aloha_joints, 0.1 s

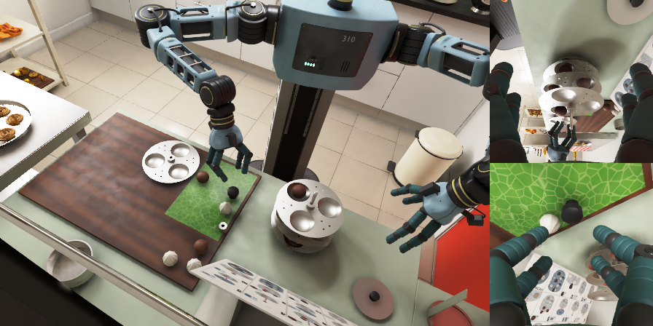R joints 75 80 -83 130 -104 62 106, 435 -230 110, 34 25 -91, -59 81 0, 43, tips 18 -30 131, 19 29 131, -19 30 131, -19 -30 131. L joints 109 34 -115 66 -47 79 9, 565 170 190, -10 -37 -92, 97 -26 0, 112, tips 19 66 131, 19 -66 131, -19 -66 131, -19 66 131. Torso joints 664. Base. Camera 973 -188 776, -65 -1 -76, -12 99 9
[1.902, 0.593, -2.015, 1.151, -0.829, 1.381, 0.158, 1.00, 0.019, 0.066, 0.131, 0.019, -0.066, 0.131, -0.019, -0.066, 0.131, -0.019, 0.066, 0.131, 1.306, 1.394, -1.444, 2.276, -1.809, 1.079, 1.854, 0.39, 0.018, -0.030, 0.131, 0.019, 0.029, 0.131, -0.019, 0.030, 0.131, -0.019, -0.030, 0.131, 0.664, 0.000, 0.000, 0.000]

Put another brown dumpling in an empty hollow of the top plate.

[1.902, 0.592, -2.016, 1.150, -0.829, 1.381, 0.158, 1.00, 0.019, 0.066, 0.131, 0.019, -0.066, 0.131, -0.019, -0.066, 0.131, -0.019, 0.066, 0.131, 1.280, 1.475, -1.451, 2.221, -1.758, 1.145, 1.786, 0.39, 0.018, -0.030, 0.131, 0.019, 0.030, 0.131, -0.019, 0.030, 0.131, -0.019, -0.030, 0.131, 0.664, 0.000, 0.000, 0.000]
